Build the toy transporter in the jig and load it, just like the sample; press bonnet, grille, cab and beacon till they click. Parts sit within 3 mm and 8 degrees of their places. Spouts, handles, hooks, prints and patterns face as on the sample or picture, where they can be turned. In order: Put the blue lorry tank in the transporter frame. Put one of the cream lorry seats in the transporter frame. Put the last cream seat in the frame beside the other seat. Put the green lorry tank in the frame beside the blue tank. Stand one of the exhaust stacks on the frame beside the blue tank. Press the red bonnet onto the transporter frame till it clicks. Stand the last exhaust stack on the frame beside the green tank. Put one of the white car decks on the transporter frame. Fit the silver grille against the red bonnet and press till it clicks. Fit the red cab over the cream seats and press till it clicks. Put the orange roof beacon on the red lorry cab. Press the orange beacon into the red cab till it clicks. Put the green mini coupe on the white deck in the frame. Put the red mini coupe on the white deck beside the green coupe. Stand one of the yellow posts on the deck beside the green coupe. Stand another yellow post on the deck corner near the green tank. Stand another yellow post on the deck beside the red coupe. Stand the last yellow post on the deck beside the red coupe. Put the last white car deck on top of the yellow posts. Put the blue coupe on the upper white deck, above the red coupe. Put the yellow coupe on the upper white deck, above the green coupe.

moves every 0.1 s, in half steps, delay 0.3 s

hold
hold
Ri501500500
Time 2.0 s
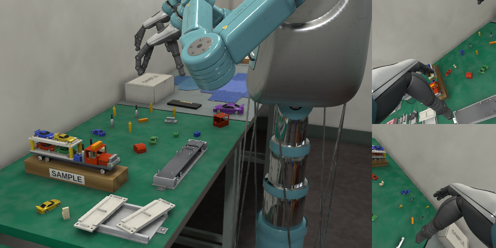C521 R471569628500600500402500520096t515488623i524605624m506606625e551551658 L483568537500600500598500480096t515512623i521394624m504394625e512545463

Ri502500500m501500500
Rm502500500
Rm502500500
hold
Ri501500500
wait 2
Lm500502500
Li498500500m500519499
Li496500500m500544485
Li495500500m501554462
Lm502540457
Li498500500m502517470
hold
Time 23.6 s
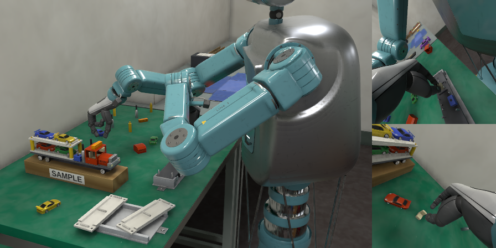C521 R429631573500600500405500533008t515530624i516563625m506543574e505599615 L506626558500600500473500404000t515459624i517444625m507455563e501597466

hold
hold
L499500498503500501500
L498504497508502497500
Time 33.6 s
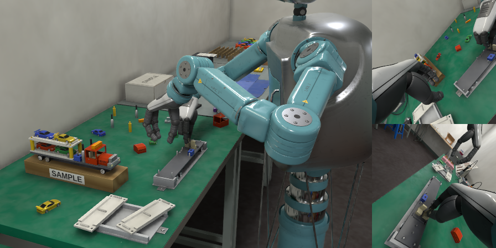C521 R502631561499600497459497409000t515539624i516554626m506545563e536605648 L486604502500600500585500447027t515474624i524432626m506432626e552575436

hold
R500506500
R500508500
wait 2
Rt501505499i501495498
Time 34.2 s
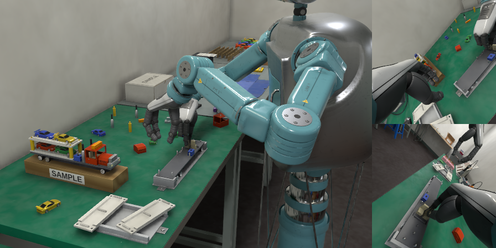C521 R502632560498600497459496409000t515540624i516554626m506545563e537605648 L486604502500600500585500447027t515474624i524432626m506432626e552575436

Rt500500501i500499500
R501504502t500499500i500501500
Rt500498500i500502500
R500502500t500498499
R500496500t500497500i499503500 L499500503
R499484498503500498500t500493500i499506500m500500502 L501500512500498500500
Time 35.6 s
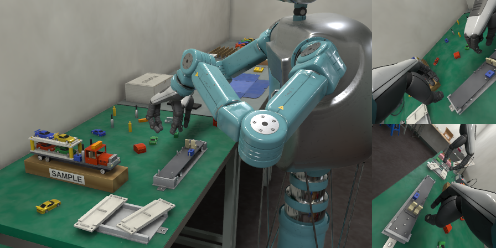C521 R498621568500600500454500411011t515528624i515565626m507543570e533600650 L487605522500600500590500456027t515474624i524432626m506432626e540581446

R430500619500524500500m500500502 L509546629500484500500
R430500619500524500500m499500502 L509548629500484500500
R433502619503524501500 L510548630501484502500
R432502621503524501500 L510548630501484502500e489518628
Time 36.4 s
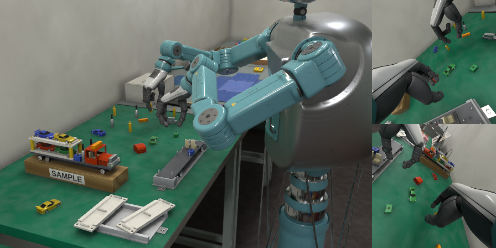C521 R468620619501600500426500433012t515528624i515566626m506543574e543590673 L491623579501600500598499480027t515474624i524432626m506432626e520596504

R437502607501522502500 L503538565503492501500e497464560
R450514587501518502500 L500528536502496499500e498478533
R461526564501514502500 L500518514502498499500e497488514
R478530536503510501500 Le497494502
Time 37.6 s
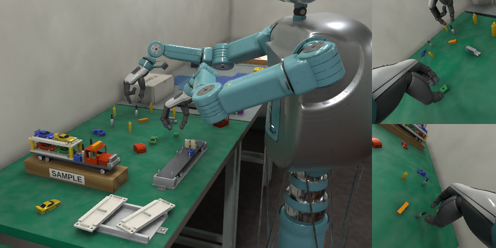C521 R449627653500600500412500452012t515528624i515566626m506543574e540586672 L492634601500600500599500490027t515474624i524432626m506432626e519588525

L501516502500502500500
L501524504
L501528504500504500500
L501524504
L501518504t500498501i500504500m500503500
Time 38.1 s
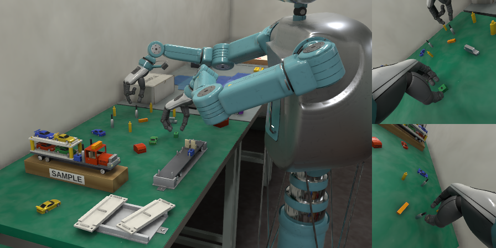C521 R449627653500600500412500452012t515528624i515566626m506543574e539586672 L492637601500600500599500489027t515474624i524432626m506432626e520589525

L499512503t500496501i500506500m500506500
Li500506500
L500502500t500494500i500506500m500506500
Lt500494500i500506500m500506500
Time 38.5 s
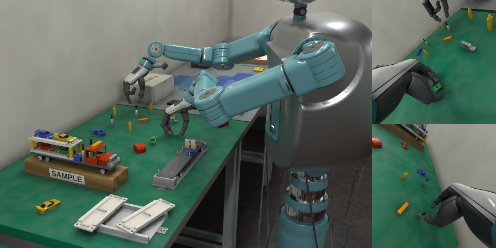C521 R449627653500600500412500452012t515528624i515566626m506543574e539586672 L492641602500600500599500487024t515473624i524434626m506434626e521591525

Lt500494500i500507500m500506500
Lt500498499i500502499m500501499
Lt500492497i499503498m500503498
Lt501486495i498505497m500505497
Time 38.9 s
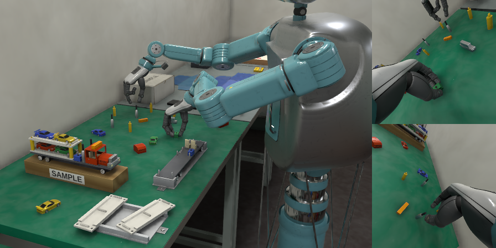C521 R449627653500600500412500452012t515528624i515566626m506543574e539586672 L492642602500600500599500487012t515468625i524441626m506441626e521591525

Lt502484495i498507498m499507497
L499492498
L501480497500502500500
L496458486i499508497
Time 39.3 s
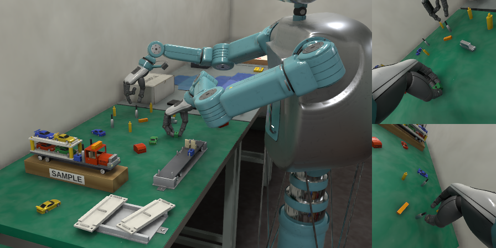C521 R449627653500600500412500452012t515528624i515566626m506543574e539586672 L492642602500600500599500487010t515467624i524441625m507441625e521591525

L488434467498504501500e473466463
L480426438500508500500e463456434
L481436411500512500500e464462404
L487458391500512500500e477478383
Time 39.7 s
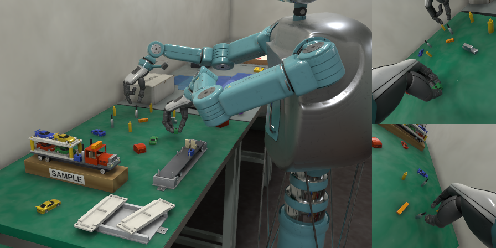C521 R449627653500600500412500452012t515528624i515566626m506543574e539586672 L492636600500600500599500486010t515467624i524442626m506441625e520590524

L496480380500512500500e494492372
R500500500 L510496378499514498500e507498367
L525502382499514498500e521498370
L532512397499512498500e530502386
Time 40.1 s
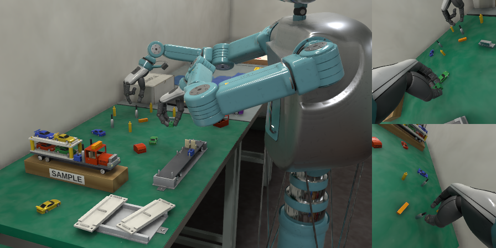C521 R449627653500600500412500452012t515528624i515566626m506543574e539586672 L488624581499600500598501478010t515467624i524442625m506441625e513583505

L534528417499510498500e535508409
L528538445499508498500
L517534472
L507522488
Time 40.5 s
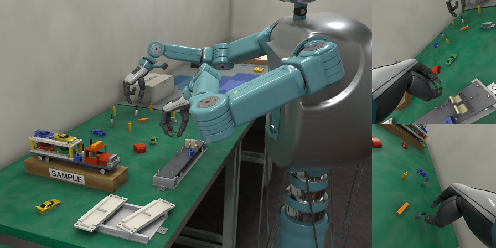C521 R449627653500600500412500452012t515528624i515566626m506543574e539586672 L494626556500600500595500468010t515467624i524442625m506441625e519583475

L501510497
hold
hold
hold
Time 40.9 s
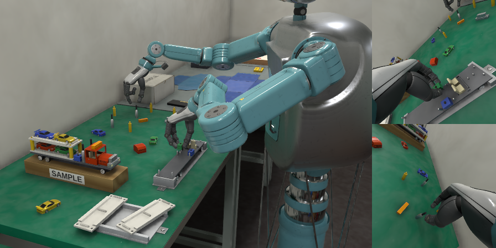C521 R449627653500600500412500452012t515528624i515566626m506543574e539586672 L497631552500600500594500467010t515467624i524442625m506441625e522585470

hold
hold
L497500499
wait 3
L502502499500502500500
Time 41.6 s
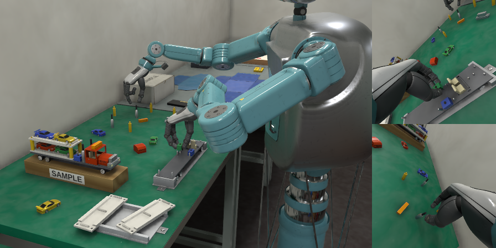C521 R449627653500600500412500452012t515528624i515566626m506543574e539586672 L496631552500600500594500467010t515467624i524442625m506441625e522585470

L503504501500506500500
L503506501
L503508501
L500510500
L500510500
L500508500
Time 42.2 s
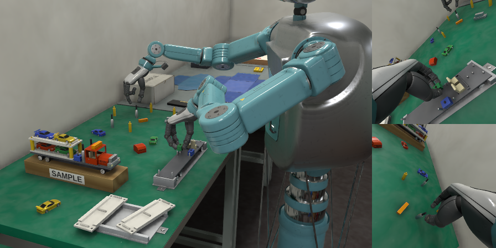C521 R449627653500600500412500452012t515528624i515566626m506543574e539586672 L497632552500600500593500464010t515467624i524442625m506441625e522585470

L500508500
L500510500
L500510500
L500508500
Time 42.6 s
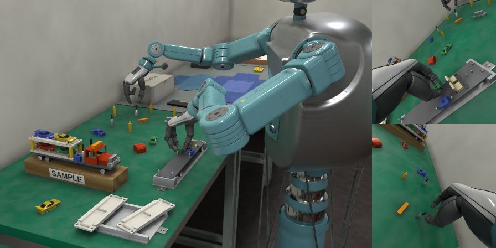C521 R449627653500600500412500452012t515528624i515566626m506543574e539586672 L497634552500600500593500464010t515467624i524442625m506441625e523586470

hold
hold
hold
hold
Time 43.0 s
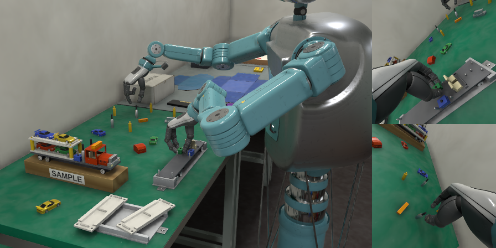C521 R449627653500600500412500452012t515528624i515566626m506543574e539586672 L497635552500600500593500464010t515467624i524442625m506442625e523587470

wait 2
Lt501486496m500507497
hold
Lt501487496i499507498m500506497
R500508500 Lt500494498i499503499m500503499
R502516499 L500502500t501500500i500499500m499500500
R503530498 L500500500t500501500m500499500
R505540497 Lt500501500i500498500m500498500
R506542498 L500498500t500502500i500498500m500497500
R504532499t500501500i500498500 L500496500t500503500i500496500m500496500
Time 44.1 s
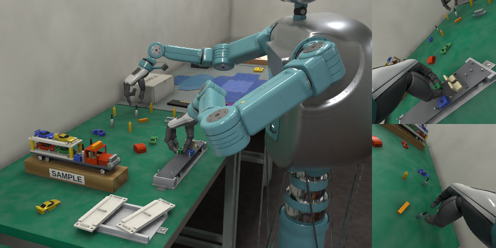C521 R449628653500600500412500452012t515528624i515566626m506543574e540587672 L497635552500600500593500464011t515468624i524441625m506441625e523587470

R502520499t500504500i500494500 L500488500i500497500
R500508500 L499478498500502500500t500499500m500499500
R500504500t500504500i501493500 L487456494500508500500t500504500i500494500m500495500
Rt500504500i501493500 L471434486500516500500t500510500i500489500m500489500e490448478
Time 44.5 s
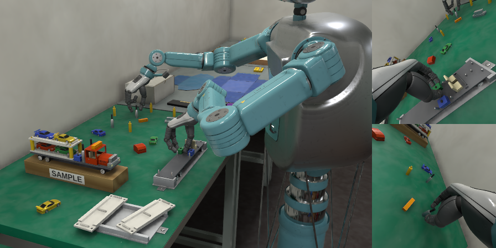C521 R450636653500600500412500452012t515528624i515566626m506543574e541590671 L497635552500600500593500464017t515470625i524439625m506438625e523587470

Ri501494500 L446416474500528500500t500514500i500485500m500485500
Rt500504500i501493499 L422410463500538500500
Rt500502499i500496498 L404414454500548500500
Rt501507498i501493497m501501498 L393426449500552500500
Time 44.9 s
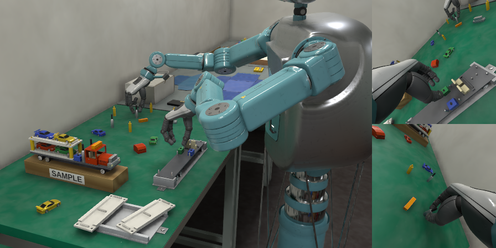C521 R450637653500600500412500452003t515533624i516558626m506543574e541590671 L494626551500600500591500459028t515475625i524431625m506432625e522581467

Rt501511496i502490496m501500497 L397448451500550500500
Rm500500497 L409472458500546500500
Rm500500497 L434490470500536500500
Ri501489496m500500497 L457498478501524502500
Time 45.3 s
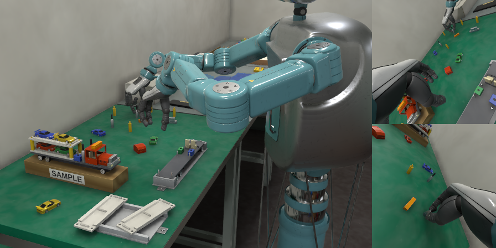C521 R450637653500600500412500452001t515533624i516555625m506544573e541590671 L472607541500600500571500429049t515485625i524421625m506421625e522566459

Rm500500497 L479500490499512503500
L492500496498504501500
Rm500500497
L502502499500500500500
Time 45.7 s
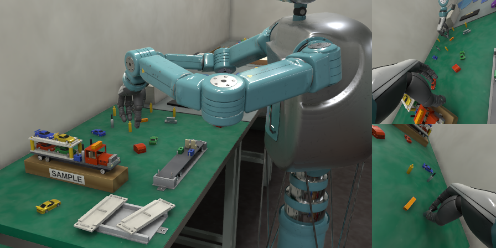C521 R450637653500600500412500452000t515534624i516555625m506544569e541590671 L460605535500600500554500416049t515485625i524421625m506421625e520565462

Rm500500497
R500496500
R502484499m500501498
R504466492498494501500
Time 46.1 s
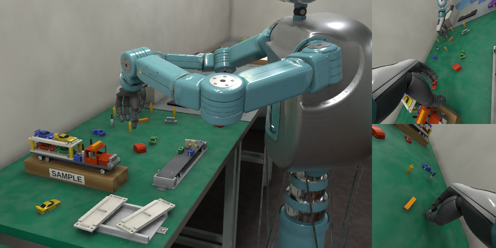C521 R450637653500600500412500452000t515534624i516555625m506544566e541590671 L460605535500600500552500415049t515485625i524421625m506421625e520566462

R515440476498482501500 L500500500
R528422455500468500500e498472516
R541422429500450500500e495474511
R552438409500438500500
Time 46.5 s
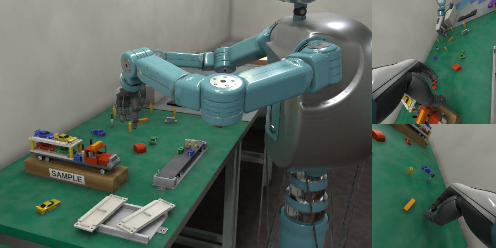C521 R451634652500600500413500451001t515534624i516555625m506545564e541589672 L460605535500600500552500415049t515485625i524421625m506421625e520566462

R560464395499430498500
R564482387499428498500
R567494385499426498500
R566500383500426500500
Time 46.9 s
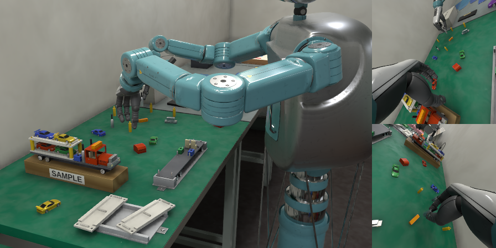C521 R458619639499600500433500426001t515534624i516555625m506545564e541585674 L460605535500600500552500415049t515485625i524421625m506421625e520566462

R566502383499426498500
R566500383499426498500
R567498385499426498500
R567500388500428500500
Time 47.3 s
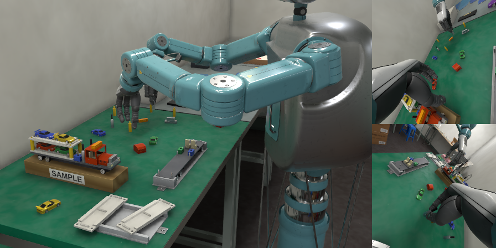C521 R474617612499600500485500401001t515534624i516555625m506545564e534588665 L460605535500600500552500415049t515485625i524421625m506421625e520566463

R566500386500428500500
R566500386499428498500
R566500386499428498500e463492402
R563500390500430500500e463474405
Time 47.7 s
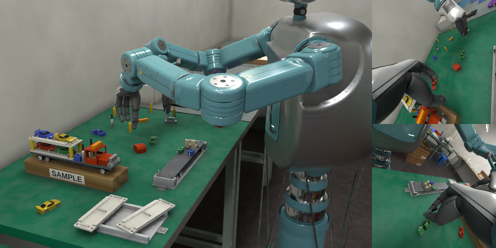C521 R486617591500600500532500405001t515534624i516555625m506545564e528589654 L460605535500600500552500415049t515485625i524421625m506421625e520566463

R560498399500434500500e464454411
R551500415500440500500e471448421
R535504438498456501500e482460437
R520514462497472499500e493484457
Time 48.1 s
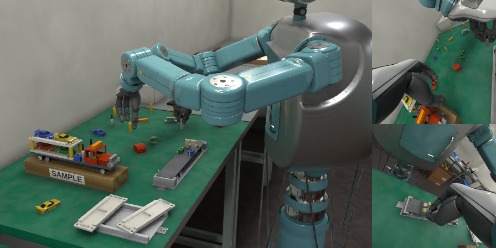C521 R501617565500600500579500438001t515534624i516555625m506545564e518584630 L460605535500600500552500415049t515485625i524421625m506421625e520566462

R510530483499488498500
R504542495500496500500
R500538500
R498526501
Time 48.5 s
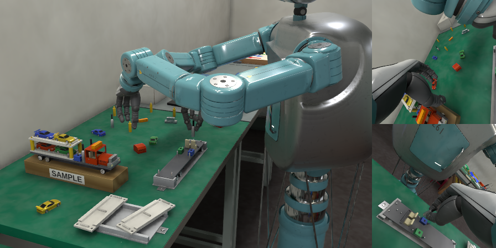C521 R507618554500600500593500462001t515534624i516555625m506545564e516579621 L460605535500600500552500415049t515485625i524421625m506421625e520566462

R500514500t502510497i502490497m500500499
hold
hold
hold
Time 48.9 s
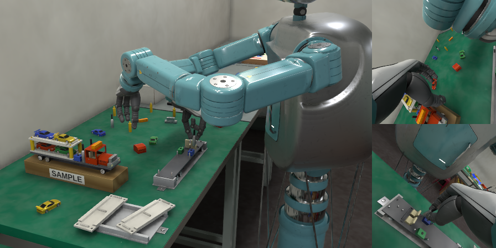C521 R508625553500600500593500464001t515534624i516555625m506545564e517582620 L460605535500600500552500415049t515485625i524421625m506421625e520566462

R500500500499500498500
R498502501499500496500
R497506502500500493500
R497508499
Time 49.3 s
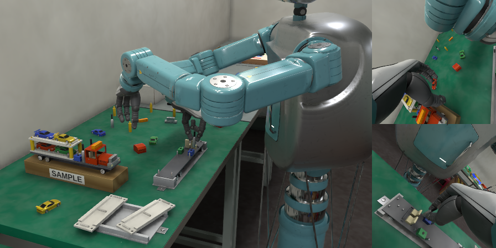C521 R508626553500600500593500464001t515534624i517555626m506545563e517583620 L460605535500600500552500415049t515485625i524421625m506421625e520566462

R500508500
R500510500
R500510500
R500510500
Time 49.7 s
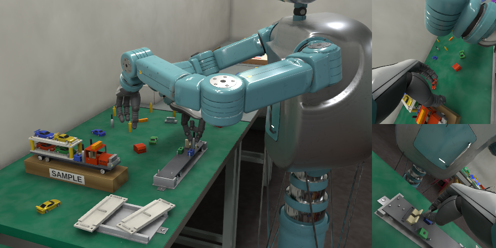C521 R508627553503600499593497464001t515534624i517555626m506545563e517583619 L460605535500600500552500415049t515485625i524421625m506421625e520566462

R500510500
hold
hold
R498508501
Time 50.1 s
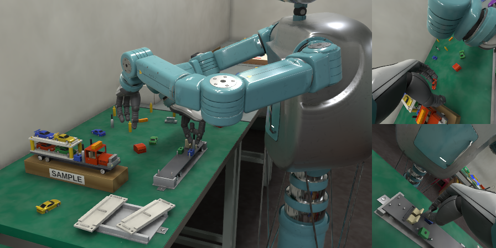C521 R508629553503600499593497464001t515534624i517555626m506545563e518584619 L460605535500600500552500415049t515485625i524421625m506421625e520566462

R498512501t502516495i502484494
R500514500t503521492i503479490
R500514500
R498514501t503521492i504478490
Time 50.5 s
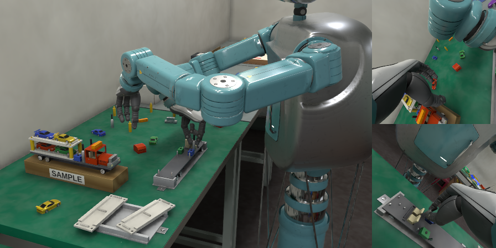C521 R508629553503600499593497464001t515534624i517555626m506545563e518584618 L460605535500600500552500415049t515485625i524421625m506421625e520566462

R498514501
R499516503
R498518501
R498518501
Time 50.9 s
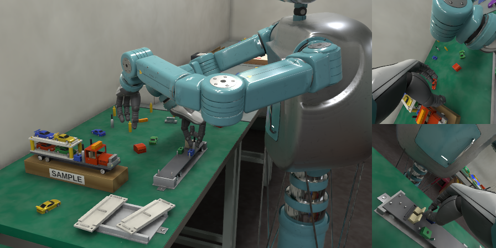C521 R508631553503600499593497464000t515535623i518555626m506545563e518585618 L460605535500600500552500415049t515485625i524421625m506421625e520566462

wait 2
R499518503
R501516504
R499510503
R499502503t502516495i503483493
R499502503t501505499i501494498
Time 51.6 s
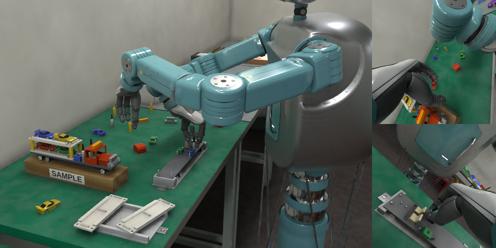C521 R508631553503600499593497464000t514535623i516555625m506545563e518585618 L460605535500600500552500415049t515485625i524421625m506421625e520566462

R499502503t500499500i500501500
R498500501
Rt501499500i500501500
R500498500t501498500i500502500
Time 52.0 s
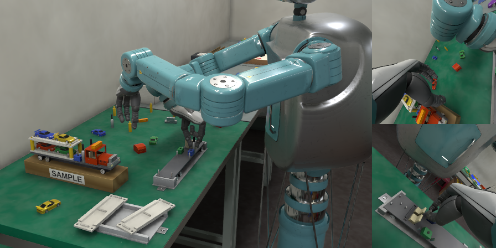C521 R508631554503600499593497464001t514534624i516555626m506545563e518585619 L460605535500600500552500415049t515485625i524421625m506421625e520566462

R500496500t501496500i500504500
R500484500499500503500i499504499
R502470499500500507500i499505500m500499503
R503456501t500501500m500500504
R501450502501502502500m500497506
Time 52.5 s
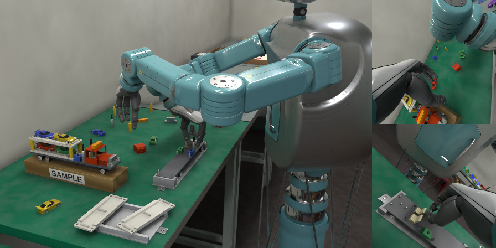C521 R508630554503600500593497464005t514531624i516558626m506545563e518585619 L460605535500600500552500415049t515485625i524421625m506421625e520566462

R493462507500506500500m500499507
R485484513500516500500t501497501i500502500e496488522
R468496528500534500500m500501504
R452500544502550499500
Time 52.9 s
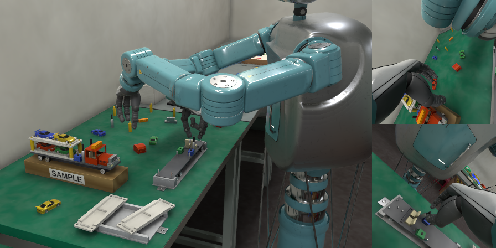C521 R508621554500600500593500463008t515531624i515564626m507542568e516581621 L460605535500600500552500415049t515485625i524421625m506421625e520566462

R435500561499564498500t500499500m500501502
R426500569499572498500 L499502503
R422502574500574500500 L500504514
R419502573500576500500 L501510531
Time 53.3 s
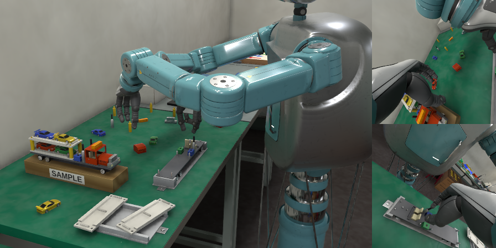C521 R502620559500600500583500444011t515528625i515565626m507543573e517581628 L460605535500600500552500415049t515485625i524421625m506421625e520566462

R419500573500576500500e521492570 L502530561
R420500575500574500500 L503552587
R420500575501574502500 L504574610e472528577
R422502574501576502500 L504588618e474536590
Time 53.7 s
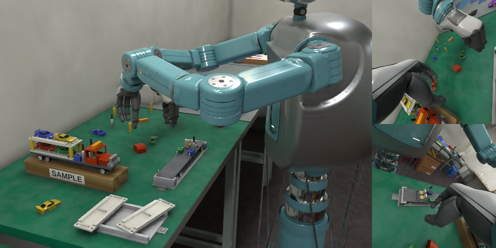C521 R484620576500600500536499407012t515528625i515566626m507544574e521581648 L460606539500600500552500415049t515485625i524421625m506421625e518567467

R421500572500576500500 L504590603e484540583
R419502573500574500500 L504584577e492540568
R419500573500574500500 L500560543
R421500572501576502500 L501538519
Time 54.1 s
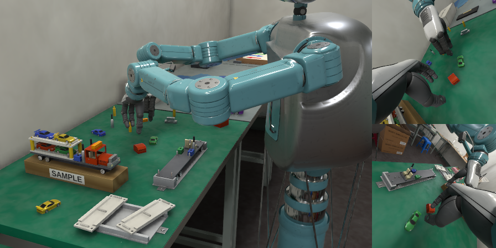C521 R469620590500600500489500401012t515528625i515566626m507544574e525580656 L460620559500600500552500415049t515485625i524421625m506421625e514572479

R421500572501576502500 L501518504
R421500572500576500500
R423500571500574500500
R428504565503572501500
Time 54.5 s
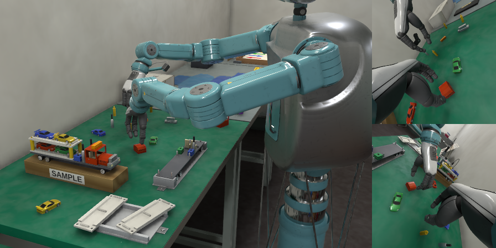C521 R452620605501600500439500421012t515528625i515566626m507544574e527578661 L461633569500600500553500415049t515485625i524421625m506421625e513578490

R441516552503560501500
R455528537501546502500
R474532522501528502500
R489530509503514501500
